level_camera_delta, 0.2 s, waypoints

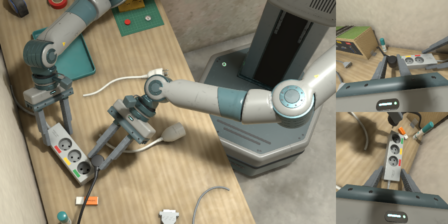R -264 1359 517, 10 81 -57, -72 -34 -60, 66. L -135 1289 421, -64 48 -61, -69 0 72, 35. Camera 1396, 4 91 40, 100 -4 0

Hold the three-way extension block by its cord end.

R501501500500500501489 L500500500500500500490
